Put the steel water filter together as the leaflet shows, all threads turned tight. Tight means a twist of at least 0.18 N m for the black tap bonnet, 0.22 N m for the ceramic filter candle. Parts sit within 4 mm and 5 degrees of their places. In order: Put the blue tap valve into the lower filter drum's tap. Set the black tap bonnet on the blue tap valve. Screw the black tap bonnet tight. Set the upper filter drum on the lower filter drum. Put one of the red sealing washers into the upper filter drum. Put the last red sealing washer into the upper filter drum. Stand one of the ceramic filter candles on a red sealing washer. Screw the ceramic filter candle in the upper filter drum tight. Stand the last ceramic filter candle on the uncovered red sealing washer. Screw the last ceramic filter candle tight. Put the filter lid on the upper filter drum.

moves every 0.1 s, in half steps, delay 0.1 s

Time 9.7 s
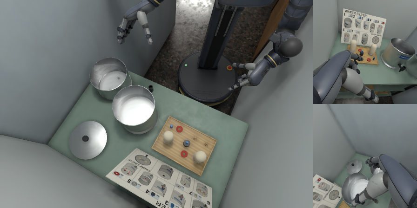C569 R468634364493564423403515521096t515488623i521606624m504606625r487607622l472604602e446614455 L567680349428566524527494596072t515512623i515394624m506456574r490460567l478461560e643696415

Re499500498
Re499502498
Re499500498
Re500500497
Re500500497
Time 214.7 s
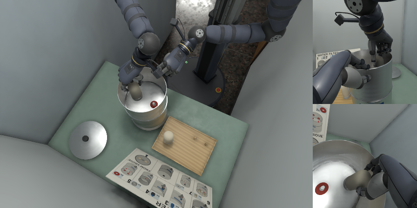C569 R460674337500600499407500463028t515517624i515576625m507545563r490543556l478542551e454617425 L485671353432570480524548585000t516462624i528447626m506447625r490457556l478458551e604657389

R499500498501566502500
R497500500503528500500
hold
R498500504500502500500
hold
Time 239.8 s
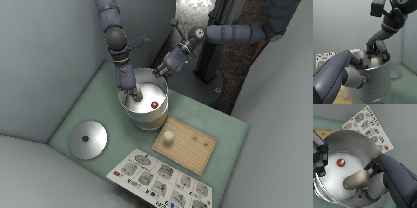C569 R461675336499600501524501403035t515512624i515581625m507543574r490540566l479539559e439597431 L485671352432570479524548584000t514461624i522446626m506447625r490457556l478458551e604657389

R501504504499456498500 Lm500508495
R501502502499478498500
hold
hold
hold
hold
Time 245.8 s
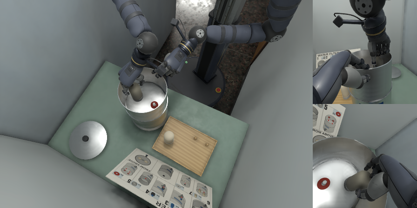C569 R461675336500600500420499439036t515512624i515582625m506544574r490541566l478540559e449609424 L485671352431570480524548585000t515461624i526446626m506446625r490457556l478458551e604657389

R496500501l501499501
hold
hold
R500500503t500502501i500498500
R501498504502500499500t500505501i500495500
R500500503t500505500i500495500 Lt504481492i494514494
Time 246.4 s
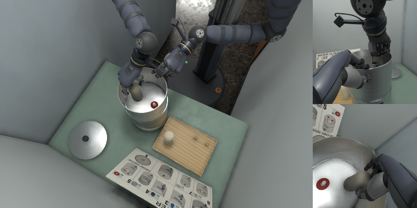C569 R461675336500600500420500440035t515512624i515581625m506544574r490540566l479539560e449609424 L485671352431570480524548585000t515461624i526446626m506446625r490457556l478458551e604657389

R498500501500502500500t500504500i500495500
R500502500500504500500t500499500i500495500
R500500500500504500500t500507499i500493499l500500499 Lt504487496i498513496m500506497
Rt501522496i502480496m500500497r500500497l500500498 Lt504486495i498513495
R500500500500502500500t503535490i504468490l501500497 Lt504484494i497515494m500507496
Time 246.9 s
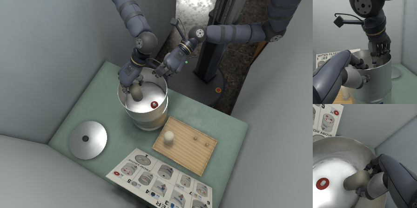C569 R461675337500600500419500441030t515515625i515576626m506544574r490540566l479539560e449609424 L485671353432570479524548584000t514461624i524446626m506446625r490457556l478458551e604657389

R500500500500504500500t504537489i505465488m500500497r500500497 Lt504481493m500508496
R500500500500506500500t504538488i505464487m500500497r500500497l501501497 Lt504480492m499509495
R500500500500520500500m500500497r500500497 Lm499509495
R500500500500536500500m500500497r500500497l500500498
R500500500500548500500t505538488i500463487m500500497r500500497l500500498e533506467
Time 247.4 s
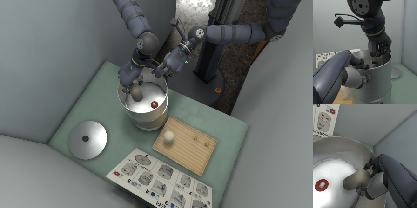C569 R461675337500600500415500448027t514518624i520575626m506544569r490540561l479540555e451610423 L485671353432570479524548584000t515461624i525446626m505447625r490457556l478458551e604657389

R500500500500550500500t509538488m500500497l500500498
R498500501501532502500t513537488i498464486m500500497r500501497l500501498
Rt516538488m500500497
Rt520538488i497464486m500501498l500501499
Rt522538487i500464486m500501498r499501499l500501499
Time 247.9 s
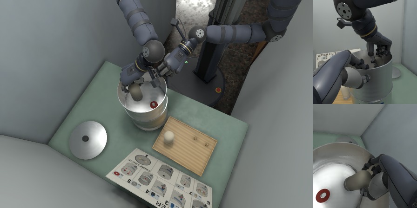C569 R461675337499600500403499476025t504519623i520574626m506544564r491541557l479540552e457611417 L485671352432570479524548585000t515461624i525446626m506446625r490457556l478458551e604657389

Rt523539487i502465487
Rt525539487r499501499l500501499
R503500498499504498500t515530493i498471490
Rt502510499i491489498 Li495516494
Rt496499500i494501500r500500501l500499501
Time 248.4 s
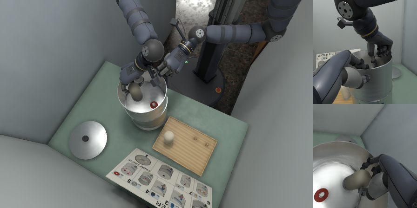C569 R460675337500600500403500476026t509518624i526573626m506545562r490542556l478542551e457611418 L485671352432570479524548584000t515461624i525446626m506446625r490457556l478458551e604657389

R502500499t499497500i498502500
Rt501497500i499503500
Rt501496500i499503500
Rt505493500i498507500m500499505r501498503l501499503
Rt508496500i497507499m500498507r501497504
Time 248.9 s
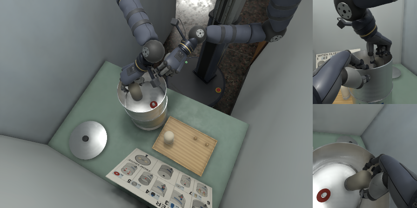C569 R461675337500600500403500477032t504514624i519578626m506545562r490542557l478541552e457611417 L485671352431570480524548584000t514461624i524445627m506446625r490457556l478458551e604657389

Rt508499501i497503500m500498508r500499506 Lt505481493i495518492m500509495
Rt505502501i498498500m500500506l501498503
Rt503502501i499497500m500501504r500500502 Li497517493
Rm500501503r500500502l500499502
Rr500500502l500500502
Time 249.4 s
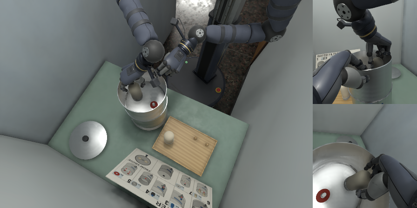C569 R461675337500600500403500477036t513512625i515582626m506543572r490540564l479538557e457611417 L485671353432570479524548584000t513461624i519446626m506447625r490457556l478458551e604657389

Rt501500500
hold
Rl500501501
R500500497
hold
hold
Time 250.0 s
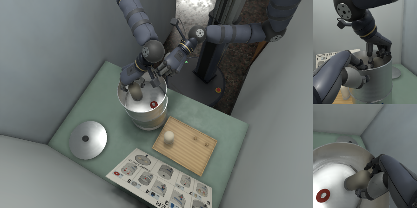C569 R461675337500600500403500477035t515512625i515581625m506544574r490540566l479539559e457611417 L485671353432570479524548584000t513461624i521446626m506447625r490457556l478458551e604657389

hold
Lt504490497i500509497m499505498
Lt500501500i500501500m500501500
Lt500502500i499499500m500499500
Lt500503500i499498500m500497500
Lt500503500i499497500m500496499
Lt501507500i500491499m500492500r500501502l500501501
Lt501513500i500485498m500488500r500503503l501502505
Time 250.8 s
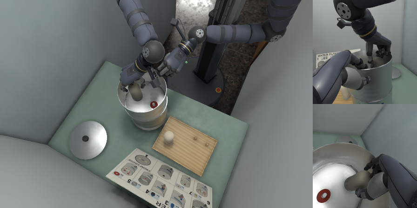C569 R461675336500600500403500477035t515512625i515581625m506544574r490540566l479539559e457611417 L485671353431570479524548584007t513465624i521442627m506443625r490457556l478458551e604657390

R501498502 Lt501509500i502490499m500490500r500502506l500501503
Lt501505500r500501504l501502503
Li502501500l501502503
Lr500500502
Lr500500502
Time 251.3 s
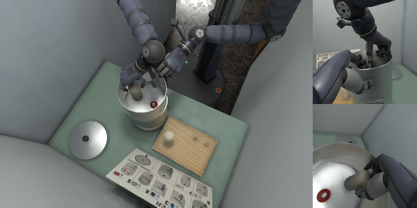C569 R461675337500600500403500477035t515512625i515581625m506544574r490540566l479539559e457611417 L485671352431570479523549584030t515476624i524431625m506431625r490460562l479462557e604657390

Lr500500502l500500502
Lr500500502
Lr500500502
R500490500 L500492500r500500502l500499501
R500474500 L500480500e500500490
R500458500 L500470500
R500448500 L500464500
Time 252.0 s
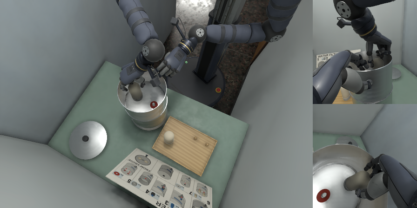C569 R461673337500600500403500477035t515512625i515581625m506544574r490540566l479539559e457610417 L485669352431569479523549584030t515476624i524431625m506431625r490460566l479461559e604657389

R500450500 L501464502
R500462500 L501472502
R500476500 L500482500
hold
R500498500
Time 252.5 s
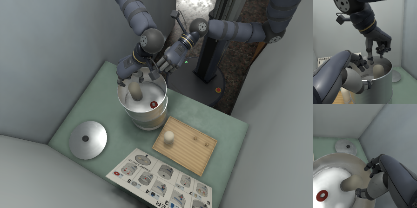C569 R461662337500600500403500477035t515512625i515581625m506544574r490540566l479539559e454606417 L485662352431570479523549584030t515476624i524431625m506431625r490460566l479461560e603657388

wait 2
Lt500501500i500498500
Lt500508502i499489502m499507496
Lt500521502i496477502m499522478
Lt501530499i496470499m499522463
Lt501527497i495476496m500513461
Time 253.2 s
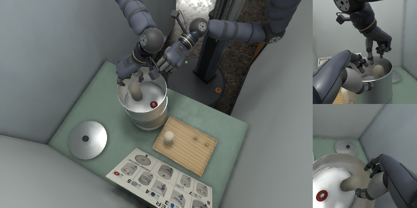C569 R461661337500600500403500477035t515512625i515581625m506544574r490540566l479539559e454606417 L485661352431570479523549584040t515485626i522418628m506442617r490460566l479461560e603657388

Li498487497
Lt500507498i496496498m501503490
Lm501502494
hold
hold
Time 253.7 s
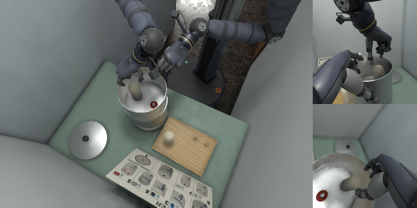C569 R461662337500600500403500477035t515512625i515581625m506544574r490540566l479539559e454606417 L485661352431570479523549584071t515512623i516395624m506457577r490460566l479461560e603657388

hold
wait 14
L520498500502498499500t500488502i500512502
L545496496502496496500t500482502i500518502
L567496489506490485500i500516501e543488497
L578496480512484473500t500495500i500501500e532490496
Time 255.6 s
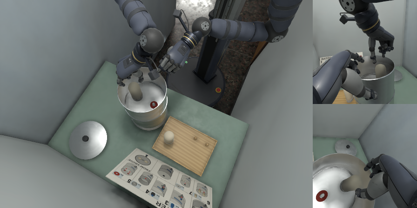C569 R461662336500600500403500477035t515512625i515581625m506544574r490540566l479539559e454606417 L490661352433571479523547585055t516502625i515406625m506457574r490460566l479461560e607656388

L574502471516482462500t500494500i500506500m500500499r500500499l500500499e508498491
L562510462521484456500t500497500i500503500m500499500r500499500l501500500
L543520451526486452500t500494500i500506500
L529526442529488452500t500485499i500513499m500500497r500500498l500500498
L515534435527494454500t500499500i500503500m500501500r500501500l499500500
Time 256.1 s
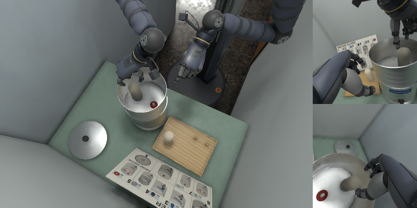C569 R461661337500600500403500477035t515512625i515581625m506544574r490540566l479539559e454606417 L509664344463592485522524594041t516492625i515415626m506456574r490459566l479461559e607656385

L504544426527500454500t500504500i500496500m500500501r500500501l500500501
L492552418523514457500
L481556413516528462500
L478554419508540474500
L475550428501548489500
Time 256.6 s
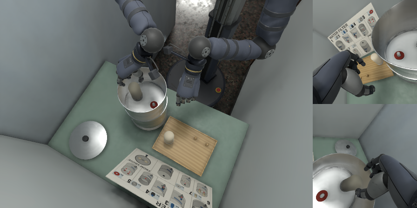C569 R461661337500600500403500477035t515512625i515581625m506544574r490540566l479539559e454606417 L510677324503600507533492594040t515491625i515416625m506456574r490460566l479461560e589657367

L478546439496552498500
L478544446495554504500
L476544450496554508500
L474546450496554511500
L470552445497550512500
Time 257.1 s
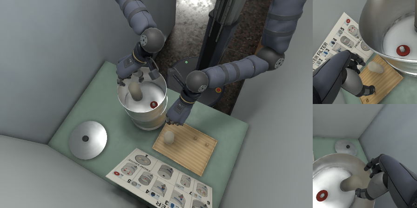C569 R461661337500600500403500477035t515512625i515581625m506544574r490540566l479539559e454606417 L504689307510599503572491568040t515491625i515415625m506456574r490460566l479461560e591650351

L469560443498544514500
L473562452500530513500
L482560466499514508500
L489550486499504506500
L496538498
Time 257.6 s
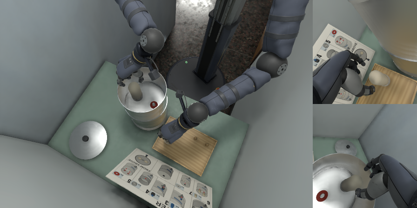C569 R461662336500600500403500477035t515512625i515581625m506544574r490540566l479539559e454606417 L497705293502600500591498541041t515491625i515415625m506456574r490459566l479461560e587645342

L500520503
hold
hold
hold
L501514502
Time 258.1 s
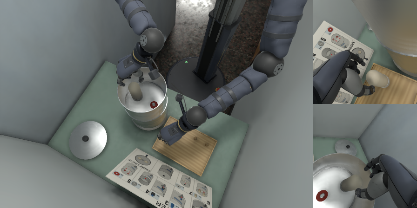C569 R461661336500600500403500477035t515512625i515581625m506544574r490540566l479539559e454606417 L497710293500600500591500541041t515491625i515415625m506456574r490459566l479461560e585646343

L500530503
L500536503
L500536500
L500532500498502501500
L500524500
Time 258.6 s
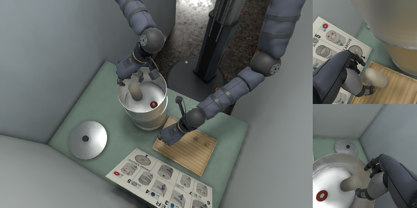C569 R461662337500600500403500477035t515512625i515581625m506544574r490540566l479539559e454606417 L497717293500600500591500541041t515491625i515415625m506456574r490459566l479461560e583647344

L500512500
hold
hold
hold
R502492519e486492511 Lt500495500i500505500
R505484542 L502498499
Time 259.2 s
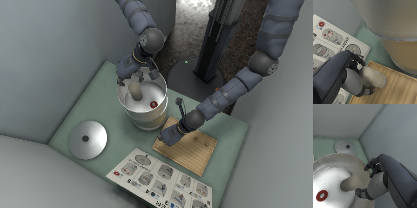C569 R461662337500600500403500477035t515512625i515581625m506544574r490540566l479539559e454606417 L497720293500600500591500541041t515491625i515415625m506456574r490459566l479461560e582647344

R507480571502498499500 Li500505500
R511484593500498497500 L501498502t500497500i500505500
R519504604499498496500 Lt500497500i500505500
R528528605501496494500e467524568 Lt500497500i500505500
R533556596e482532559 Lt500500499i500501500
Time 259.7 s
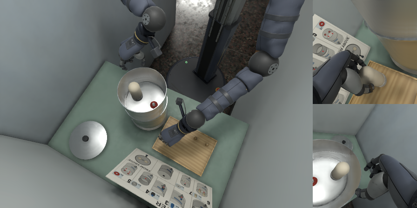C569 R464659356501600499403501476035t515512625i515581625m506544574r490540566l479539559e444607430 L497720293500600500591500541031t515486625i515423625m506456574r490459566l479461560e582647344

R537576580e497542548 Lt501492499i501508499m500500499r500500499l500500499
R540592565e511552534 L500498500t501483498i501516497m500500497r500500497l500500497
R538598556501502502500e520554525 L500490500t502478496i502521495l501500497
R538598549501504504500e526552518 L500472500500498500500m500500497r500500497
R536592543e529548515 L499452498t502477495i503523494m500500497r500500497l501499498
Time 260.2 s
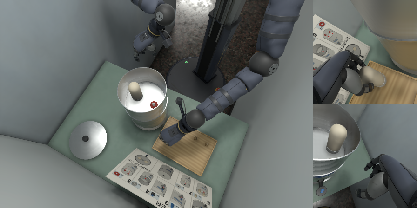C569 R473679377502600500403502475035t515512625i515581625m506544574r490540566l479539559e443619442 L497719293500600500591500540028t515484624i515425625m506456572r490460564l479461557e582647344

R531580534500502503500e527542512 L497424500500496500500t501478496m500500497l500500498
R524566527e523534510 L494402499m500500497r500500497l500500498
R517548519e518524507 L490386497500500500500m500500497r500500497l500500498
R511532514 L488380497502504499500
R506516508 L483378498502508499500t501477495m500500497r500499497l500499498
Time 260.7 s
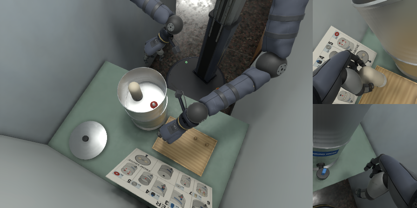C569 R480699385500600500403500477035t515512625i515581625m506544574r490540566l479539559e450629445 L496698293500600499591501542028t515484624i515425625m506456567r491460560l479460554e587645341

L479380499500510500500
L476380501500508500500
L472380504m500499498r499499499l500499499
L469380509502498499500
R500500500 L468382514502492499500
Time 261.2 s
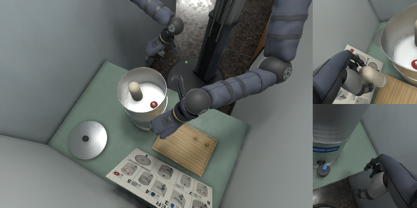C569 R481701386500600500403500477035t515512625i515581625m506544574r490540566l479539559e451630446 L490666293500600499593500537028t515484624i516425625m506456564r490459557l479459552e584637331

L467384523500482500500r500499499
L467388533500474500500
L468398553500466500500
L471414570500458500500
L481460590500452500500
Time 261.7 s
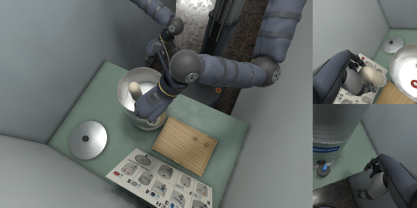C569 R481701386500600500403500477035t515512625i515581625m506544574r490540566l479539559e451630446 L481636300500600500584500554029t515484624i516425625m506455563r490457556l478458551e568630326

L491512600500450500500
L502562587502450499500
L506594564502452499500
L506608541500460500500
L506608524500468500500e522540541
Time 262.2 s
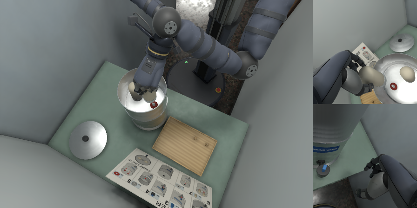C569 R481701386500600500403500477035t515512625i515581625m506544574r490540566l479539559e451630446 L479642322500600500552500586029t515484624i516425625m506455563r490457556l478458551e559638338

L504594512500478500500
L502578506500488500500t503477496
L500556503500494500500
L501536502
L500516500
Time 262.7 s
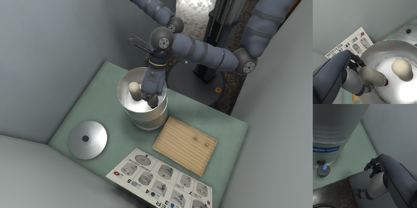C569 R481701386500600500403500477035t515512625i515581625m506544574r490540566l479539559e451630446 L480665326500600500535500594029t515484625i516425625m506455563r490457556l478458551e564646347

hold
hold
hold
L503506500
L504514499
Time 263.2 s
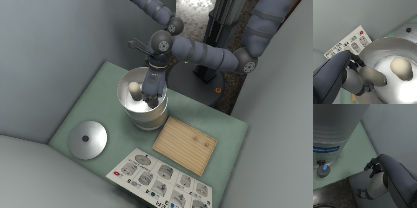C569 R481701386500600500403500477035t515512625i515581625m506544574r490540566l479539559e451630446 L480668326500600500535500594029t516484625i516425625m506455563r490457556l478458551e565646347

L504518499
L502516499
L500516500
L500514500
L501508502
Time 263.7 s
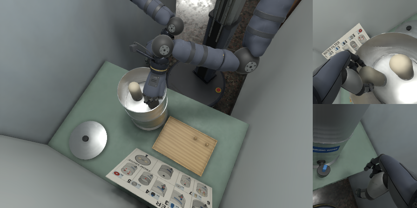C569 R481701386500600500403500477035t515512625i515581625m506544574r490540566l479539559e451630446 L480673326500600500535500594029t516484625i516425625m506455563r490457556l478458551e567647348

hold
hold
L501500502500540500500
L501500502500580500500e563476444
L502498499500596500500t500477495
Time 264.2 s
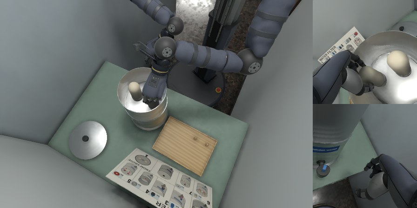C569 R481701386500600500403500477035t515512625i515581625m506544574r490540566l479539559e451630446 L480673326500600500552500585028t516484625i515425625m506455563r490457556l478458551e570647347

L502498499500598500500
L499498498500596500500
L499498498501592502500
L497498500501588502500
L498498501501586502500
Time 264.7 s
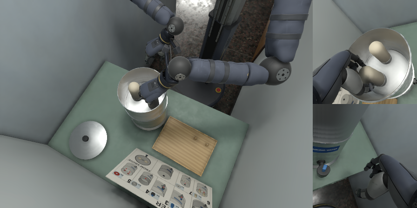C569 R481701386500600500403500477035t515512625i515581625m506544574r490540566l479539559e451630446 L480673326501600500599499515028t516484625i515425625m506455563r490457556l478458551e582636330

L498498501501586502500
L498498504501586502500
L500500503501588502500
L501502502501584502500
L501502502500554500500
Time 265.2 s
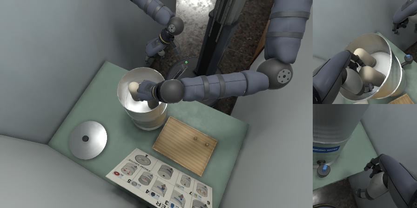C569 R481701386500600500403500477035t515512625i515581625m506544574r490540566l479539559e451630446 L480673326500600500580500439028t516484625i515425625m506455563r490457556l478458551e576627323

L501502502500520500500
hold
hold
hold
Rt500498500i501504500m499500504
Rt500490500i503512501m499504522
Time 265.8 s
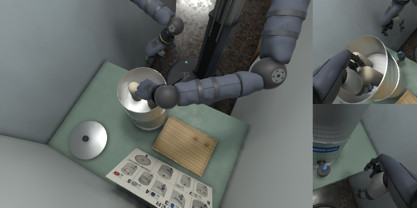C569 R481701386500600500403500477035t515512625i515581625m506544574r490540566l479539559e451630446 L480673326500600500569500428029t515484624i515425625m506455563r490457556l478458551e571625322

Rt500482499i505518500m499528543
Rt500480498i506516499m500552543
Rt500485498i505510498m500551525
Ri503507499m502535507
Ri502504499m501516500
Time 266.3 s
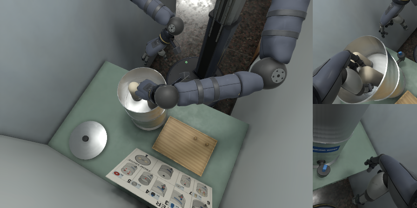C569 R481701386500600500403500477091t515490623i522602625m505590625r490540566l479539559e451630446 L480673326500600500569500428029t515484624i515425625m506455563r490457556l478458551e571625322

hold
hold
Rm500501500
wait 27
R510482497497500500500t500508501i500494501m500496500 L500500500500498500500t502482497i502518497
R525462493493496498500t500517501i500484501m500488500 L502500499500496500500t501493499i501507499
